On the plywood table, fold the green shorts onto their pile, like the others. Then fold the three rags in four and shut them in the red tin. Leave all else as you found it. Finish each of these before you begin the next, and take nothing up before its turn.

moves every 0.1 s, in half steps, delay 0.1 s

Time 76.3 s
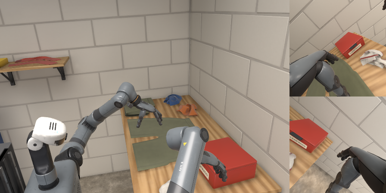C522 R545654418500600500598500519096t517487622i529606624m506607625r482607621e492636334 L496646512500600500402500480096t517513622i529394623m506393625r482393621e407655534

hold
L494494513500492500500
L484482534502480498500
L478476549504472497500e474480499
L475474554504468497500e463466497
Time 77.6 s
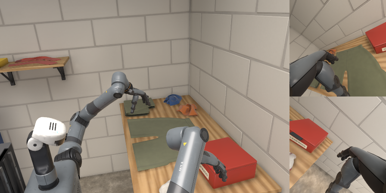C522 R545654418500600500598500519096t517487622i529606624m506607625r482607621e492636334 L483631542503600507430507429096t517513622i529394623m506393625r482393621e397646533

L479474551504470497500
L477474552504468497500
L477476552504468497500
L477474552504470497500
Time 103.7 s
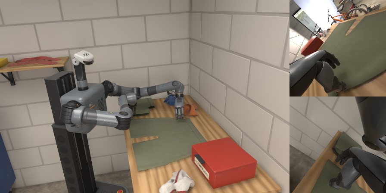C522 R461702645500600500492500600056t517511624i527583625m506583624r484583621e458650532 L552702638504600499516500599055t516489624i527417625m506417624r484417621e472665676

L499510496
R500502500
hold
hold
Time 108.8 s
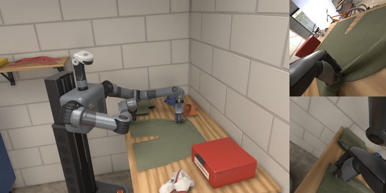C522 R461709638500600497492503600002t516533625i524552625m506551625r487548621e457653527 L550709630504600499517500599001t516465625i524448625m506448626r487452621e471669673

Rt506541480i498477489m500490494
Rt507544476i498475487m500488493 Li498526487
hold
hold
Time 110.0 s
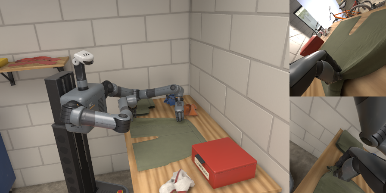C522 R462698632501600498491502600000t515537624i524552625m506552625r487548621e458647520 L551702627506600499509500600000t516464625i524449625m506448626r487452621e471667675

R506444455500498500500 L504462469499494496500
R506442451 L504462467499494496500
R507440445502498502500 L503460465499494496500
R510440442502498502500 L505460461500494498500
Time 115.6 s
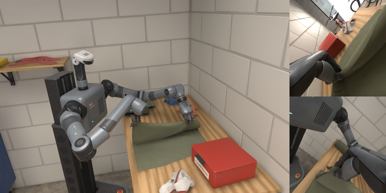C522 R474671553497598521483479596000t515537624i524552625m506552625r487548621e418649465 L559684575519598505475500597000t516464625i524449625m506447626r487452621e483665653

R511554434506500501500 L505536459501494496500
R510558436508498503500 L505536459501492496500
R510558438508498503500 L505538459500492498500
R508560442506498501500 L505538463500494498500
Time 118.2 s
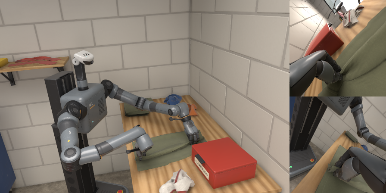C522 R479707522498599511482489598000t515537624i524552625m506552625r487548621e406657462 L562707555514599505465500594000t516464625i524449625m506447626r487452621e484670635

hold
hold
R501502492498500500500t508541478 L501500494t507456476m500516491
R502502486496500501500t506530486i499484493m500494496r500505501 L501500490t505467485i499515493m500508494r500495500
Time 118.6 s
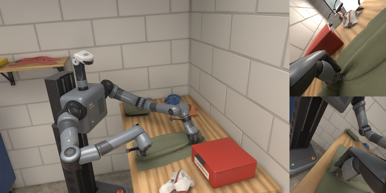C522 R479707522499599510482490598000t515537624i524552625m506552625r487548621e405657462 L562707555513599504465501594000t516464625i524449625m506447626r487452621e484670635

R502502484496500499500t503507496i500502498m500507499r499511501 L502500488500502502500t502491495i500496499m500494497r499490500
R502502484496500499500t502490500i501515500m500513500r499516500 L502500488t501509499i501486500m500488498r498481500
R502502484496500499500t502486500i502517499m500515500r499516499 L502500488t501514500i502483500m500486499r499486500
R502500484494500499500t501484501i502517499m500514500 L502500488500502500500t501516501i502484499m500487500
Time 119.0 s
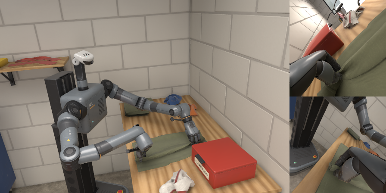C522 R479707518499600507482493598010t517534623i525560625m506561624r486561621e405656462 L562707553512599504466500594009t517465623i525440625m506439624r486439621e484669632

R502500486t500492500i501507499m500506500 L501500490t500508500i501493499m500494500r499494500
R502500486496500501500t500498500i500501500r500502500 L501500490t500502500i500499499
R502500484494500501500t500501500m500499500 L502500488498500502500t500499500i500502500
R502500484494500499500m500499500 L502500486498502502500
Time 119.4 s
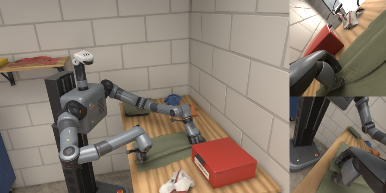C522 R480707515499600503482497598031t517523623i526570624m506570624r485569621e405655461 L562707550512599504467500594030t517477624i526430624m506430624r485431621e485668630

R504500483496500499500 L502500488
R504500483496500499500 L501500490
R504500483 L503498490500502502500
R502500484 L502500488
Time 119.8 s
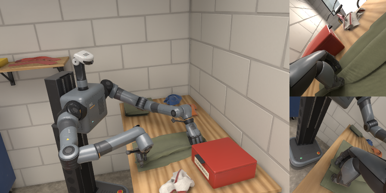C522 R480707511500600500482500598029t517524623i526570624m506570624r485569621e405654461 L563707548510599503468500595029t517476624i526431624m506430624r485430621e485667627

R502500484m500499500e500492498 L502500486
R502500484i500499500e500492498 L500500488
R502500482e500494498 L501498490
R502500482 L501498490
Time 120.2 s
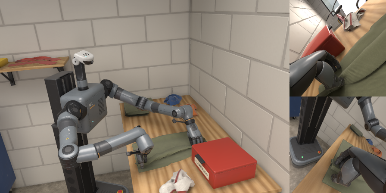C522 R481707508500600500482500598029t517524623i526569625m506570625r485569621e404653461 L563707545510599504468500595029t517476624i526431624m506430624r485430621e486665624

R502500484 L502498488
R504500483m500498500 L502500486
R504502481 L500500488
R502500482 L500498488
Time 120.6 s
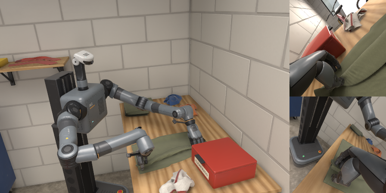C522 R481707504500600500482500598029t517524623i526569625m506569625r485569621e404653460 L564707543510599503468500595029t517476624i526431624m506430624r485430621e486664621

R502500484 L502498488
R502500484 L502500488
hold
L500500498
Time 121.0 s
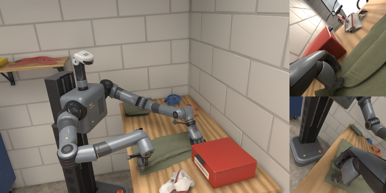C522 R482707500500600500482500598028t517524623i526569624m506568625r485569621e404652460 L564707540510599504468500595029t517476624i526431624m506430624r485430621e486663619

hold
hold
hold
Rr500501501
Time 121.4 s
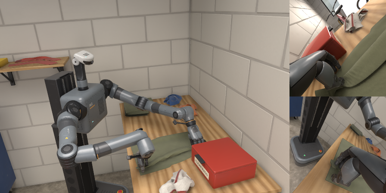C522 R482707500500600500482500598028t517524623i525569624m506568625r485569621e404652460 L564707540510599503468500595029t517476624i526431624m506430624r485430621e486663619

R501494492m500500499 L500488498
R504476473500502500500 L501462496
R509456460500508500500m500501500 L496442501500496500500
R507440465500516500500 L484440518500488500500
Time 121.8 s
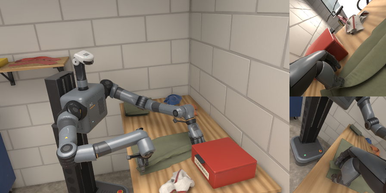C522 R483702496500600500485500599028t517524623i525569624m506568624r485570622e403650460 L564700539510599504467500595029t517476624i526431624m506430624r485430621e487661620

R507436477500520500500r500499499 L476446533500482500500
R507444491500524500500 L473450542500480500500
R510460497500524500500 L473450540500480500500
R512470500500524500500 L473450538500480502500
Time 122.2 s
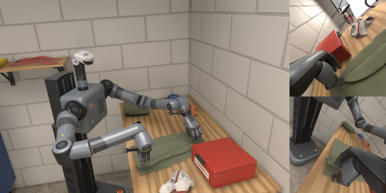C522 R484691492500600500501500600029t517524623i525569624m506569624r485569621e401645458 L558689547510599505454501589028t517476624i526431624m506430624r485430621e486665631

R514474502500524500500e494484497 L471454538500478502500
R513476504500524500500e489480495 L467468539500478502500
R513476506500524500500 L465478541500478502500e489514542
R513476506500524500500 L463484541498478502500e489514542
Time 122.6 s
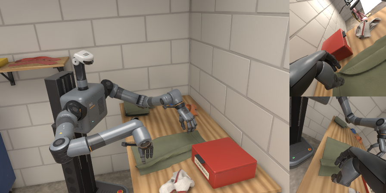C522 R487686493500600500519500598029t517524623i525569624m506569624r485569621e399642457 L551681556508599506440500580028t517476624i526431624m506430624r485430621e485668639

R513474504500526500500 L463484539498476502500
R511476505500524500500 L463486539500476502500
R513476504500524498500 L463486539500476502500
R513476504500524498500 L461488540498476502500
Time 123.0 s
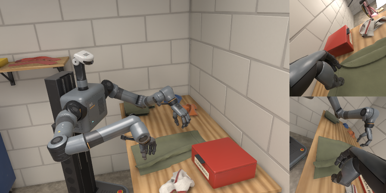C522 R490680494500600499537501593029t517524623i525569624m506569624r485569621e397639457 L543678564506600506427501568028t517476624i526431624m506430624r485430621e482671647

R513474506502524500500 L461486542498476502500
R513474506502524500500 L463486541501478504500
R511480505500520500500 L470488534501480504500
R506490501500512500500 L484494518
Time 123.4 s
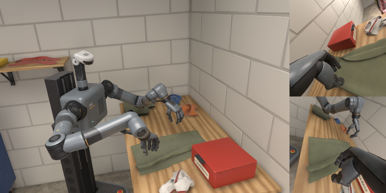C522 R493675495500600500553500585029t517524623i525569624m506569624r485569621e396637457 L535675573504600505416500555028t517476624i526431624m506430624r485430621e478674653

L494498503
hold
hold
hold
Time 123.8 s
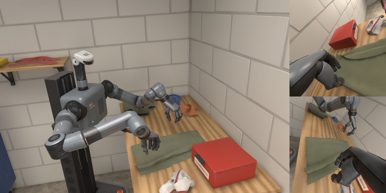C522 R493675495500600500554500584029t517524623i525569624m506569624r485569621e396636457 L535675573503600506416500554028t517476624i526431624m506430624r485430621e478674653

R497508510498486500500t500501500i500499500m500499500r500499500 L496510486498508498500t500498500m500501500r500502500
R499518520496474501500t500505500i500496500m500495500r500496500 L494520473496516499500t500495500i500504500m500504500r501506500
R499524524496470501500 L494524469496520499500t500495500
R499524524498470500500t500504500i500496500m500495500r500496500 L494524469496520499500t500495500i500504500m500504500r500505500
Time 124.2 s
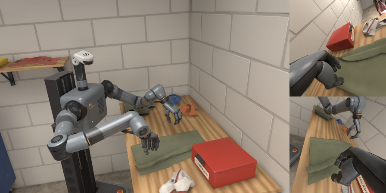C522 R493678498500600498541502591022t517527623i525566624m506565624r486566621e400639457 L534678569505600503421502562022t517472624i525434624m506433624r486435621e477676652

R499522524498470500500t500504500i500496500m500497500r500496500 L492524469494520499500i500504500m500504500
R499522524496470499500t500503500i500498500m500499500 L492522469494520499500t500496499i500502500m500501500
R499524524496470499500t501514496i499492498m500496499 L494522469494518499500t501485496i499508498m500504499
R497524525498470500500t500501500i500499500m500499500 L494524469494518499500t500498499i500501500m500501500
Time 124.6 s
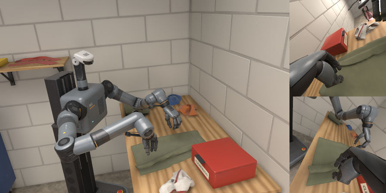C522 R493683504501600496519504598012t517533623i525561624m506562624r486562621e406643459 L532683562506600498431505572012t517466623i525438624m506436624r486437621e476678651

R497522525498470500500t501509498i500495499m500497499 L494524469496520499500t501491497i500505498m500503499
R497522525496470501500t499494502i500503501m500501501 L494524469496520499500t499507502i500497501m500500501
R499522524496470501500 L492524469494520499500t499506502
R499522524498470500500e528506512 L492524469494518499500
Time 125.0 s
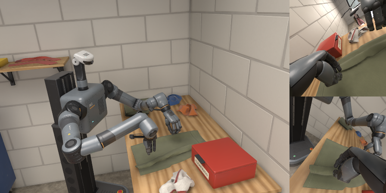C522 R492688509502600494497506600010t517534623i525560624m506561625r486562621e412647462 L531689555506600494443508581010t517465623i525439624m506438624r486437621e475680649

R499522524498470500500m500501500 L494522469494518499500
R497522523496470501500 L494522469494520497500
R497522523496472501500 L494522469494520497500
R497524525496470501500 L494524469496518499500
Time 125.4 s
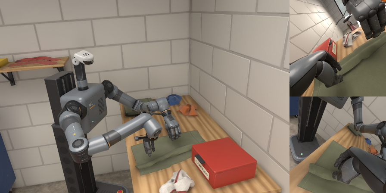C522 R492693514503600492475508596014t517532624i525562624m506562625r486562621e418649465 L529694548506599489455513588014t516468624i525438624m506438625r486437621e475681647

R499524524498470500500 L494524471496518499500
R499526522498472500500 L494528473496516499500
R498542516498480498500 L496540482496510501500
R499556510498488498500 L497548494
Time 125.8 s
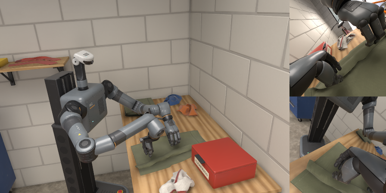C522 R492700518505600491456510589014t517532624i525562624m506562625r486562621e423652468 L528700542505599486465515593014t516468624i525438624m506438625r486437621e474682644

R501540504 L498534502
L500512500
R498500500500500500500 L500500500
R498498500
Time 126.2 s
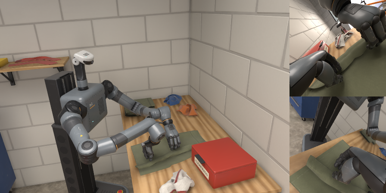C522 R492705519505599491454510588014t517532624i525562624m506562625r486562621e424654469 L528705542505599485465515593014t516468624i525438624m506438625r486437621e473684645

hold
hold
R500504500 L500504502
R500508500 L500508500
R500510500 L500512500
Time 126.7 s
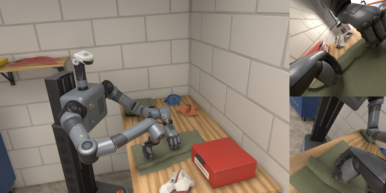C522 R492706519505599491454510588014t517532624i525562624m506562625r486562621e423655469 L528706542505599485465515592014t516468624i525438624m506438625r486437621e473684645

R500510500 L500512500
R500512500 L500510500
R500510502 L500508500
R500506500
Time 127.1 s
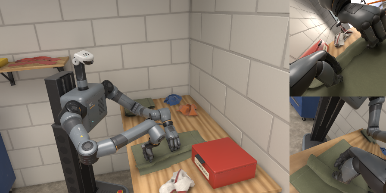C522 R492708519505599491454510588014t517531624i525562624m506562625r486562621e424656470 L528708542505599486465515593014t517468624i525438624m506438625r486437621e472684645

hold
Ri500501500
L500502500
hold
Lt500501500
Rt501494500i501507501m500506500r499506500 L500500498502500500500t501507500i500495500m500495500r500495500
R501502496502500502500t501487500i501514501m500514500r499511500 L501500494504500501500t501515500i501489500m500489500r499490500
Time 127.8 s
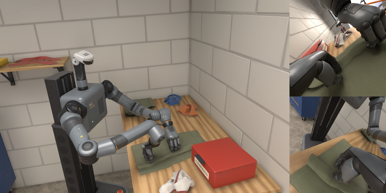C522 R492708519505599491454510588016t517531624i525563624m506563624r486563621e423656470 L528708542505599486465515593015t517469623i525437624m506437625r486436621e472684645

R503502494504500501500t501479499i502522500m500521499r499515500 L503502492504500501500t501522499i501484500m500484500r499486500
R503502494504500501500t500474498i503527498m500526498r499516500 L503502494504500501500t500527498i502482500m500483500r498483500
R501502496502500502500t500471497i503531497m500528497r498518500 L501502496504500501500t500530497i502482500m500482500r498483500
R503502496502500502500t500470496i503531495m500528496r498518500 L501502494504500501500t500532496i502482500m500482500r498483500
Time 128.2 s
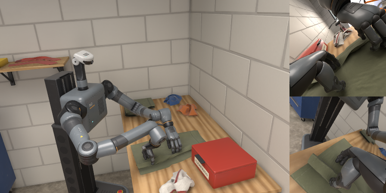C522 R493708517504600494454507589071t517503622i528590624m506591623r484583621e424656470 L529708540504599489465511593061t517494622i527416625m506417625r484417622e474683642

R503502496502500502500t500485500i503527495m500527496r499515500 L503502494t501531494i502483500m500482500r498482500
R503500496t500492500i502523491m500524495r498517500 L503502496502500502500t501526493i502484499m500482500r498483500
R503500494t500500501i501506499m500518497r499510500 L503500496502500502500t501518493i501489499r499489499
R503500494502500500500i499491504m500505501r499508500 L503498494502500500500r499493499
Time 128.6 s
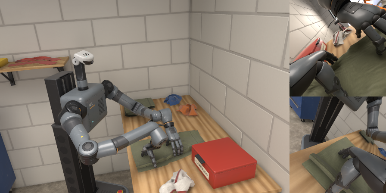C522 R493709516503600495454506589096t517487622i530619617m506622618r482603621e424656470 L529708539503600492465509593096t519523618i529395624m506395625r482397622e475682640

R503500494i499488506m500489506r500504500 L501500494502500500500t499505496
R503500496i499491504m500484506 L501500494t499495502
R503500496500500502500m500487504 L503500494t498487506
R503500494i500496501m500491502 L503500494502500500500t499486507
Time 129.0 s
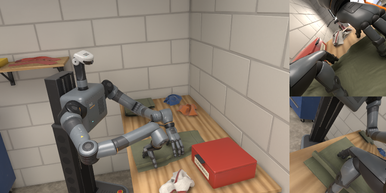C522 R494708515502600496454504589096t517487622i529608623m506612623r482607621e424656470 L530708538503600493465508593096t518523617i529396624m506393625r482394621e476681639

R503500494i500497501m500493502 L503500494t499490505
R503502494500500500500m500494502 L503500492
R503502494m500495502 L501500494500500502500t500496501
R503502494500500500500m500495501 L501500494t500497501
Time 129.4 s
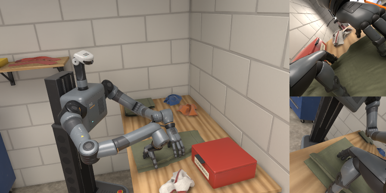C522 R494708514502600497454504589096t517487622i529605624m506608625r482607621e425656471 L530708537502600494465506593096t517514621i529396624m506393625r482394621e476681637

R505502491500500500500i500501500 L503500494
R505502491 L503502492
R503502494500500500500 L503500492
R503502494 L503500494
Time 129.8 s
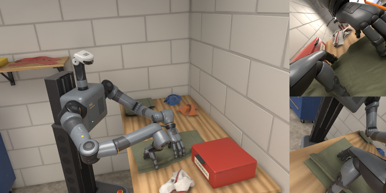C522 R495708512502600498454503589096t517487622i529606623m506606625r482607621e425656471 L531708535502600494465506593096t517513622i529396624m506393625r482394621e477680635

R503502494500500500500m500497501 L503500494502500500500
R503502494 L503502494
R503502494500500500500 L503502494
R503502494502500502500m500497501 L501502494
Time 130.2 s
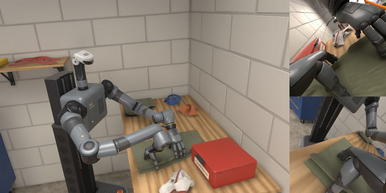C522 R496708511501600498454502589096t517487622i529606623m506607625r482607621e425656471 L531708534502600495465505593096t517513622i529396624m506393625r482394621e477679634

R503502494 L501500494
R505502493m500498500 L503500494
R505502493500500500500 L503502492502500500500
R503502494 L503502492
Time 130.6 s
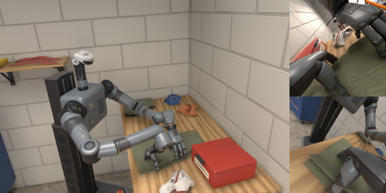C522 R497709510500600500454500589096t517487622i529606623m506606625r482607621e426656471 L532708533502600496465505594096t517513622i529396624m506393625r482394621e478679632

R503502494 L503502494
R503502494500500500500 L501502496500500502500
R503502494 L501500496
R501502496500500500500m500498500
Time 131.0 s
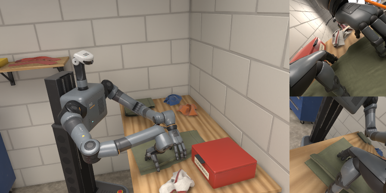C522 R497709509500600500454500589096t517487622i529606623m506607625r482607621e426656472 L532709531501600496465504594096t517513622i529396624m506393625r482394621e478678631

hold
Rm500499500 Lt501499500
hold
hold
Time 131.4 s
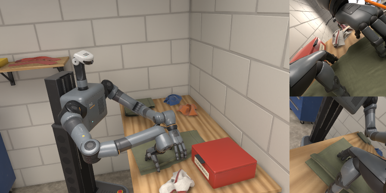C522 R497709509500600500454500589096t517487622i529606623m506607624r482607621e426656472 L532709531501600496465504594096t517512622i529396624m506393625r482394621e478678631

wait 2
Rm500499501
Lt500499500
Lt500498500
hold
Lt500498500
Lt500497500
Rm500499500
Lt500498501
Lt500498501
hold
R500502500500500500500 Lt500499500
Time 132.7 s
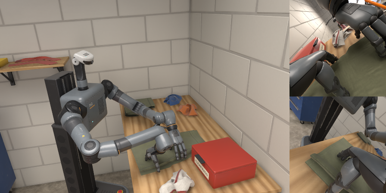C522 R497709509500600501454500589096t517487622i529606623m506607625r482607621e426656472 L532709531501600496465504594096t518508622i529396624m506393625r482394621e478678631

hold
hold
hold
hold
hold
hold
hold
hold
Rm500499500
Rm500500499
Rm500501500
Rm500500501
Rm500500501
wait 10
R502470500498504500500t499510502i500497501m500496500r500496500 L500472500t500488503i500504501m500503500r500504500
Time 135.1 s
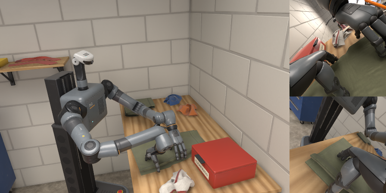C522 R497709509500600501454499589096t517487622i529606623m506607625r482607621e426656472 L532709531501600496465504594096t517508622i529396624m506393625r482394621e478678631

R504444501498510500500t499516502i499491502m500490500r501490500e498470488 L499446504500498500500t499488502i499509501m500509500r501510500
R508448501500520500500t500517501i499489501m500489500r501489500e494474487 L494450515500488500500t499491501i499511500m500511499r501512500
R510472503500528500500t500511500i499488500m500489500r501489500 L488474528502478500500i499508499m500511500r501512500
R514484502500532500500t500503500i499490500m500488500r501489500 L488486534502474502500t500498500i499508499m500512500r501510500
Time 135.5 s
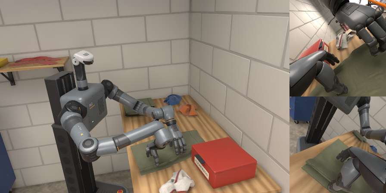C522 R499700509500600500466500594074t517505624i528594625m506596625r483595621e425652469 L531700534501600497457504590074t517497624i528408625m506404624r483406621e479678633

R514486502500534500500t500506500i500499500m500498500r501494500 L488486534500474502500t500497500i500504500m500505500r500505500
R512486502500534500500t501517499i500493500m500495499r500495500 L488486534500476502500i500504500m500505500r500504500
R512486502500532500500t500501500i500497500m500497500 L486486532502476502500t500498500m500501500
R514486502500532498500t500506500i500495500m500495500 L488486532502474502500t501487500i499508500m500505500
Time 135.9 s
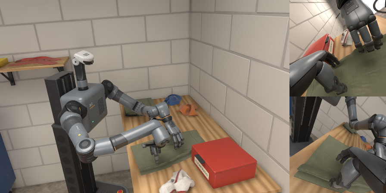C522 R502697509500600500491500600056t517515624i527586625m506588624r484588621e422651467 L528697542501600497441503581065t517494624i527413625m506412625r484412621e477680638

R514486502500534498500t499491500i500501500m500499500 L488486534502474502500t500498500i500501500m500501500
R512486502502532500500i500501500 L488486534502476502500t500489500i500506500m500504500
R512486502500532500500 L488486532502476502500t499506500i500496500m500499500
R514486502500532500500t500497500 L488486532502476502500
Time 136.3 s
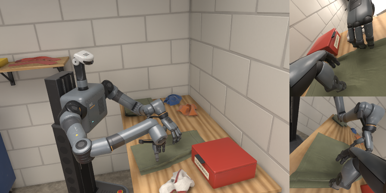C522 R505694509500600500516500599063t516508624i527587625m506587624r484587621e419650465 L526694549500600499426501568054t517486624i527418625m506415625r484413621e474683642

R514486502500532500500 L488488532502474502500
R515488504500534500500e487490492 L488490532502474500500
R515490508500534498500e489486491 L486490530502474500500
R518494516500532498500 L485496526502476502500
